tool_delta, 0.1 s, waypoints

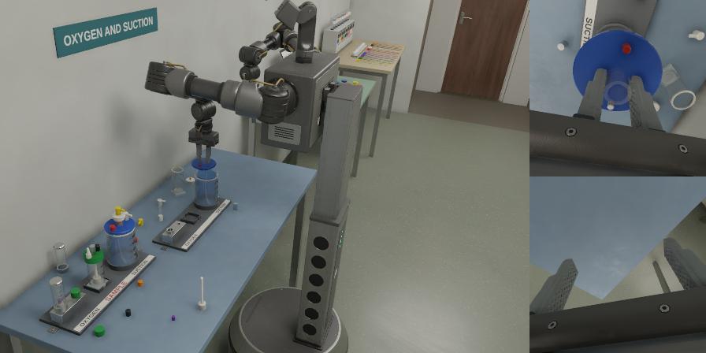R -35 769 2102, 0 100 0, -50 0 87, 98. L -201 819 1714, 0 100 0, -95 0 32, 26. Base. Camera 1052, 3 46 89, 100 -6 0

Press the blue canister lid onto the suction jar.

R502500499499500499500 L487500505500499498474 B500500500
